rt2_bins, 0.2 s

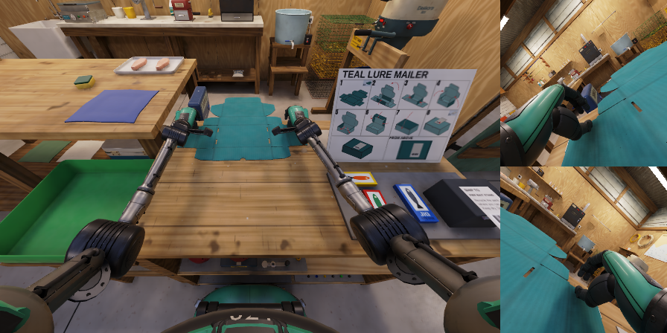R 770 -172 25, 61 1 -79, 79 2 61, 18, tips 15 32 123, 23 65 125, 6 65 125, -10 40 66, -21 39 60. L 757 233 26, 62 3 -79, -79 -3 -62, 19, tips 15 -31 124, 24 -65 126, 6 -65 125, -10 -40 66, -21 -39 60. Base. Head 0 42. Camera 133 0 457, 65 0 -76, 0 -100 0

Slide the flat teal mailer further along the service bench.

0 128 128 128 128 128 128 197 127 127 129 128 128 128 128 128 128 128 128 128 128 128 128 128 128 128 128 128 128 196 128 129 128 128 128 128 128 128 128 128 128 128 128 128 128 128 128 128 128 128
